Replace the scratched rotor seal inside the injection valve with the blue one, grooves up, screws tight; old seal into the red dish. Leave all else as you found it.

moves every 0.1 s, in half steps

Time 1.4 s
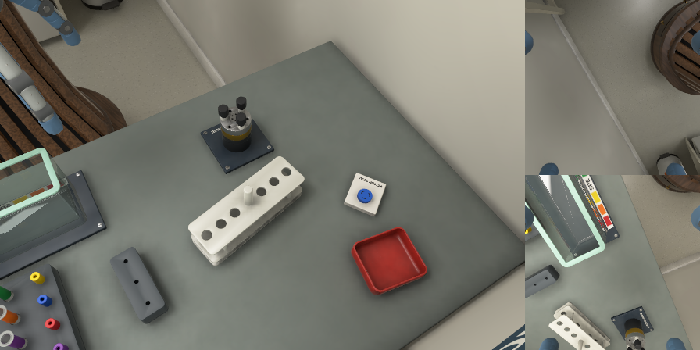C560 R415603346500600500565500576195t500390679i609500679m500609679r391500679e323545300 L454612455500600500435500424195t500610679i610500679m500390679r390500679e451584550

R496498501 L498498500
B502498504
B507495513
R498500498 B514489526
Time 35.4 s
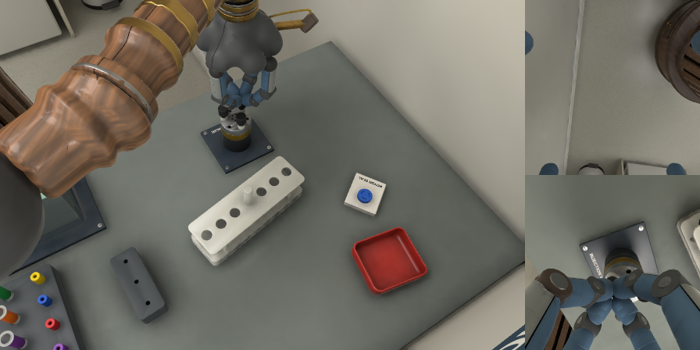C560 R493641374500600500443500418003t500489675i512500676m500512676r488499676e443571282 L459645491500600500494500400195t500610679i610500679m500390679r390500679e399617565

R498486500500540498500t500496502i501500500m500501500r499501500
R498484500500574498500t500491504i508500503m500508503r492500503e500490500
R493492497500590500500t500490503i510500503m500510503r491500503e500492500
R487496494500592500500t500493502e497494496
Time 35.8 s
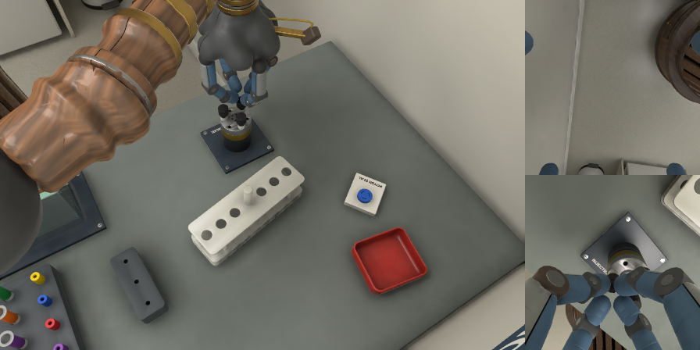C560 R492639374500600499412500453016t500481678i518500677m500517678r482500678e443569282 L459645491500600499494499400195t500610679i610500679m500390679r390500679e399617565

R482498491500590500500r496500501e495496493
R476500488500590500500i501500501e492500489
R473498487500590500500e489498486
R471500485500590500500e487498482
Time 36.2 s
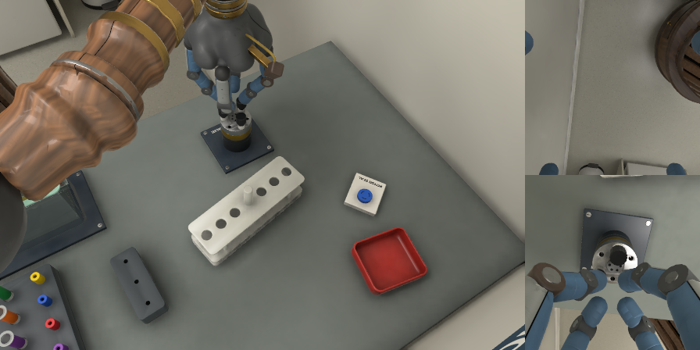C560 R488639372500600499402500520023t500478679i522500679m500521678r479500679e441568279 L459645491500600500494500400195t500610679i610500679m500390679r390500679e399617565

R475500486500590500500e490496488
R477498488500590500500e490494488
R482498489500592500500e492496491
R486498492500592500500e495498493
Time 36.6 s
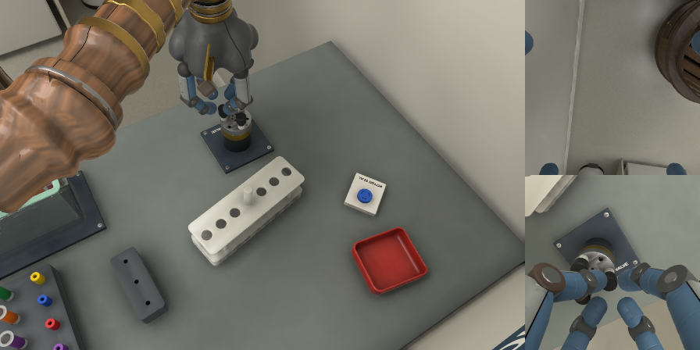C560 R483639369500600499438501578023t500478679i521500679m500521678r478500679e438567276 L459645491500600499494499400195t500610679i610500679m500390679r390500679e399617565

R491500494500594500500e497498496
R493500495500594500500e497494496
R496498499502594502500
R498498498502594500500e500494502
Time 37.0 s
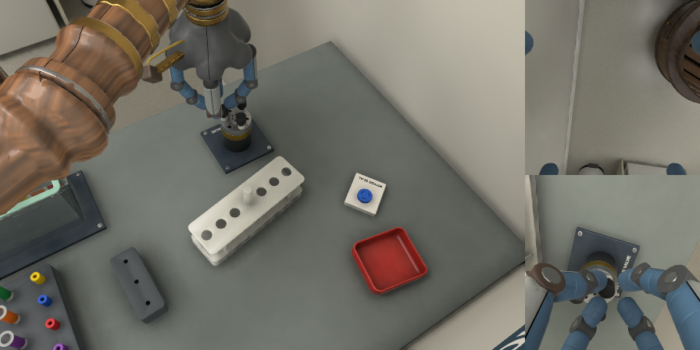C560 R482639369500600500504500600023t500478679i521500679m500521678r478500679e437566275 L459645491500600500494500400195t500610679i610500679m500390679r390500679e399617565

R500500498500594500500
R498498498500592500500e503492506
R498498498500592500500
R498498498500594500500e500488502
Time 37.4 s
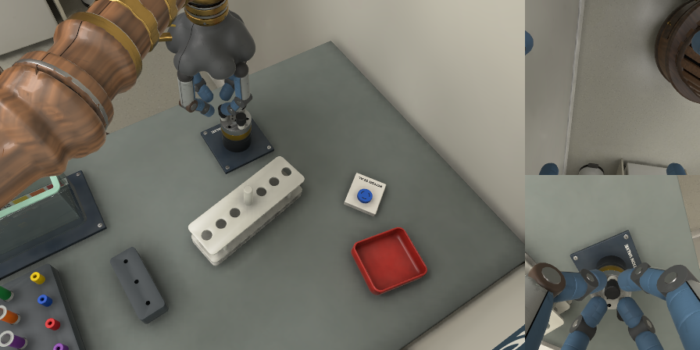C560 R482639369500600500569500573023t500478679i521500679m500521678r478500679e437563275 L459645491500600500494500400195t500610679i610500679m500390679r390500679e399617565

R498500498502594500500
R498500498502594500500e500494502
R498498498500594500500
R498498498500594500500e500488502
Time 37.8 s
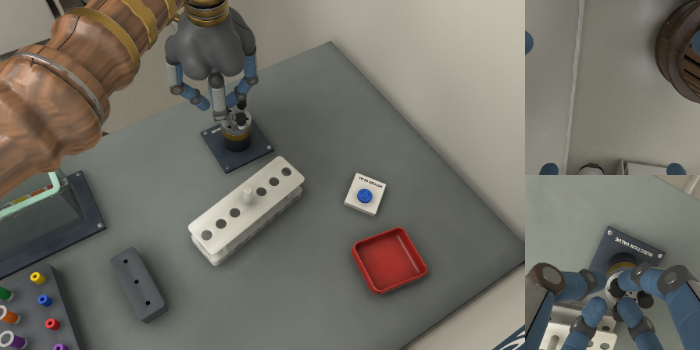C560 R482639369500600500600500509023t500478679i521500679m500521678r478500679e437561275 L459645491500600500494500400195t500610679i610500679m500390679r390500679e399617565

R498500498500594500500
R500498498502592500500e501492504
R504498499502592500500
R508498499500594500500e503488506
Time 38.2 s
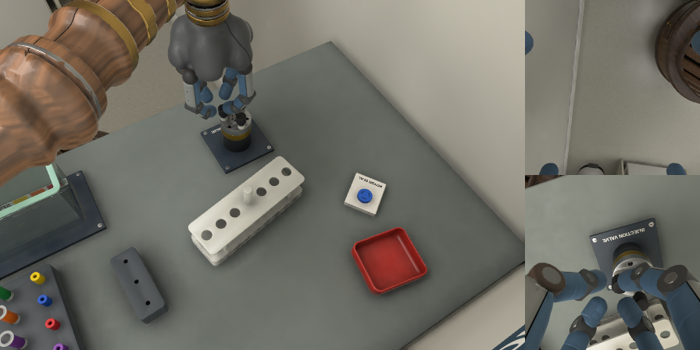C560 R483639369500600500581500442023t500478679i521500679m500521678r478500679e437559275 L459645491500600500494500400195t500610679i610500679m500390679r390500679e399617565

R508500499500594500500e506486511
R506498501500594500500e503486506
R502500502500594500500
R500502498500592498500e501488504
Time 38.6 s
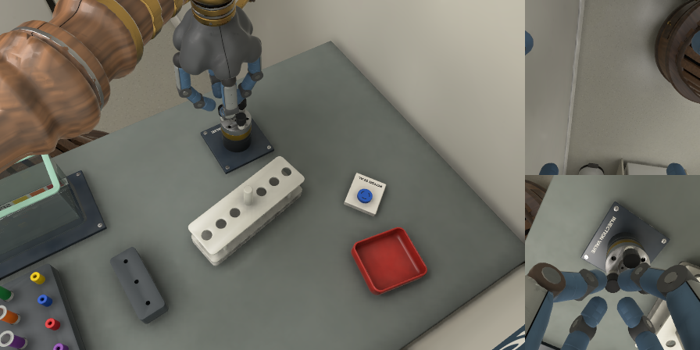C560 R485639369500600500522500403023t500478679i521500679m500521678r478500679e437555277 L459645491500600500494500400195t500610679i610500679m500390679r390500679e399617565

R498504498500580498500
R498510498502546500500
R498516498502514500500
R498512498
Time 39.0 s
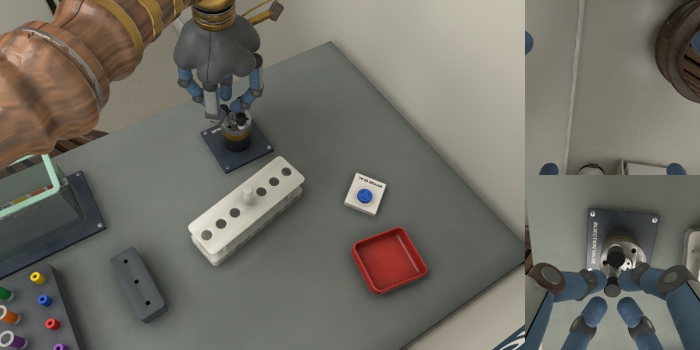C560 R485642369500600501484501401023t500478679i521500679m500521678r478500679e437555277 L459645491500600500494500400195t500610679i610500679m500390679r390500679e399617565

hold
hold
Rt500501500i499500500r501500500
Rt500505500i495500500m500496500r505500500
hold
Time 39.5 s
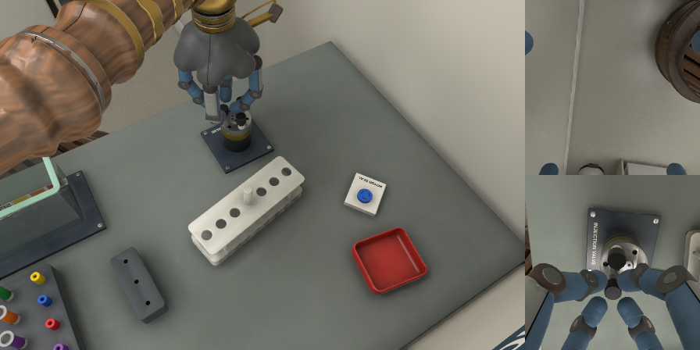C560 R485642369500600501485501401021t500480679i520500679m500521678r479500679e437555277 L459645491500600500494500400195t500610679i610500679m500390679r390500679e399617565

Rt500505500r505500500
Rt500501499i497500498m500499499r502500499
Rt500504497i492500495m500494496r507500496
Rt500508495i487500493m500488494r512500493
R498498498500472500500t500509495i485500492m500487493r514500492e502502502
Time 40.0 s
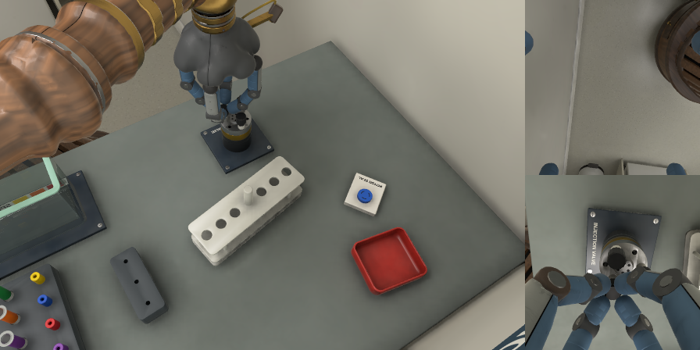C560 R485642369500600501485501401013t500484678i516500678m500517677r483500678e437555277 L459645491500600500494500400195t500610679i610500679m500390679r390500679e399617565

R498498498500432500500r514500492
R498498498500412500500t500506496i488500493m501491495r512501493e505512503
R498502498500408500500t500500501i496500498m501499500r504501498
R498504498500406500500t500499501m501499500
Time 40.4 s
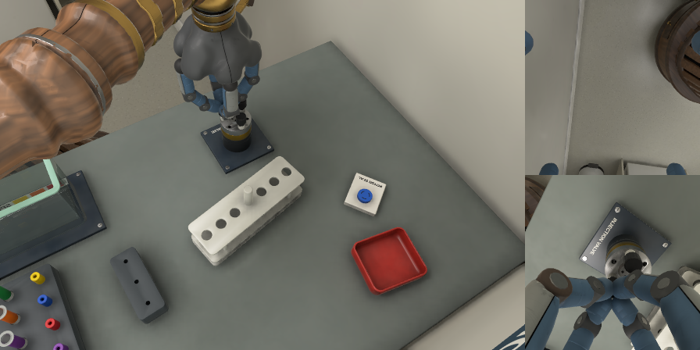C560 R485641369500600500543500410004t500488675i512500676m499513675r487499676e437557277 L459645491500600500494500400195t500610679i610500679m500390679r390500679e399617565

R498504498500404500500t500501500i496500498m501498499r504501498e505514503
R498504498500406500500i495499497m501496498r505501497
R498504498500406500500t500502498i493499496m501495497r506501496
R498504498500406500500t500503498i492499496m501494497r507501496e505514503
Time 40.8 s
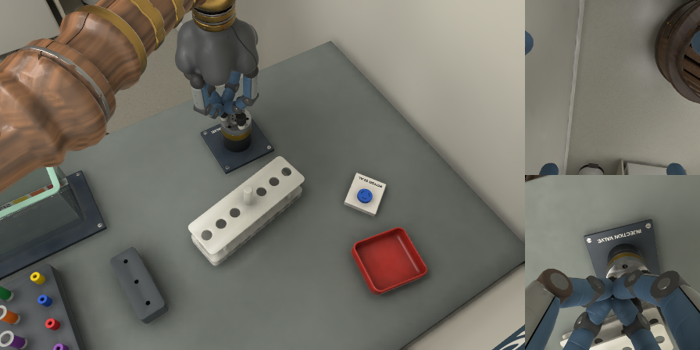C560 R485641369500600500592500460004t500488676i512500676m499513675r487499676e438560276 L459645491500600499494499400195t500610679i610500679m500390679r390500679e399617565

R498504498500406500500t500504498i491500495m501493496r508501495
R498504498500406500500t500504498m501492496r510501495
R498504498500406500500t500505498i489500494m501491495r511501494e505516503
R498504498500406500500t500505497i488500493m501490494r512501493
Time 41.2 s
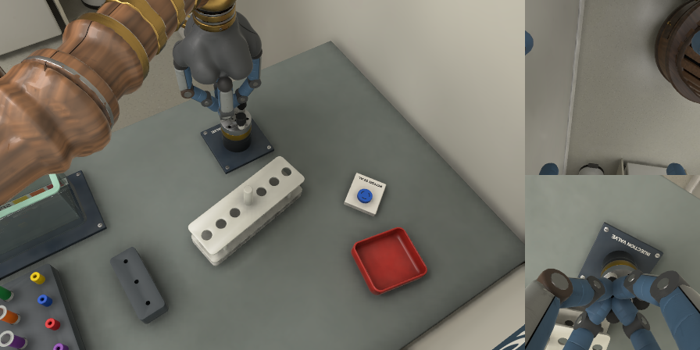C560 R485641369500600500595500530004t500489676i512500676m499512675r487499676e438562276 L459645491500600500494500400195t500610679i610500679m500390679r390500679e399617565

R498504498500406500500e505512505
R500504498500406500500
R500504498500406500500t500505497e505510505
R498504498500406500500
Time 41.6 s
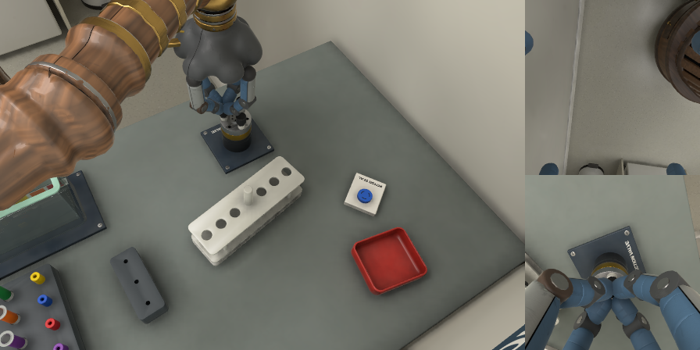C560 R485641369499600500552500585003t500489675i512500676m499512675r487499676e438564276 L459645491500600500494500400195t500610679i610500679m500390679r390500679e399617565

R498504498500406500500e505510505
R500504498500406500500
R500504498500406498500e502512502
R498504498500406498500e503506504
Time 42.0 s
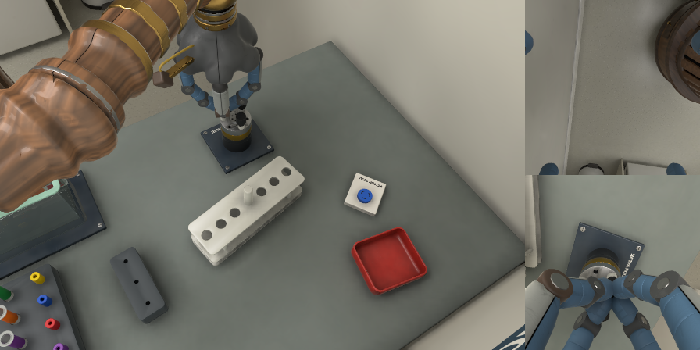C560 R485641369500600500483500599003t500489675i512500676m499512675r487499676e438566276 L459645491500600500494500400195t500610679i610500679m500390679r390500679e399617565

R500504498500406500500
R500504498500406500500e502510502
R500504498500406500500
R500506498500406500500e502510502
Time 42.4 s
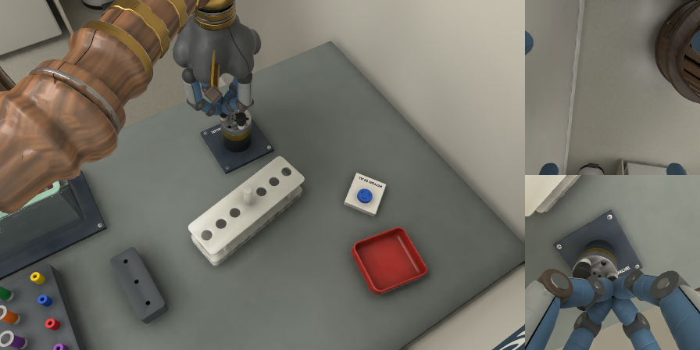C560 R485641369500600499422500563003t500489675i512500676m499512675r487499676e439567276 L459645491500600500494500400195t500610679i610500679m500390679r390500679e399617565

R498506500502406500500
R498506500502406500500e500512498
R498506500502404500500
R498506500500404500500e502508502
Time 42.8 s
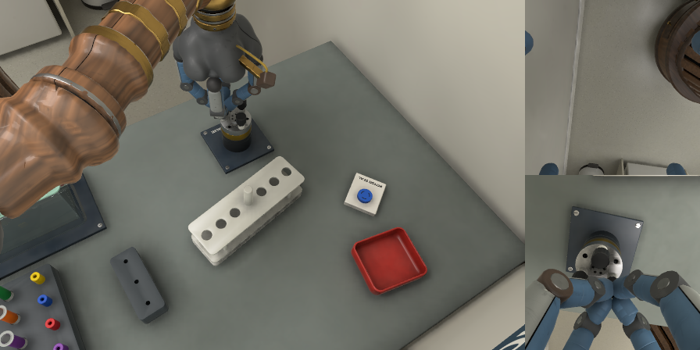C560 R485641369500600500400500496003t500489675i512500676m499512675r487499676e438569276 L459645491500600500494500400195t500610679i610500679m500390679r390500679e399617565

R498506500500406500500
R498506500500406500500e500506498
R498506498502406500500
R498506498502418500500
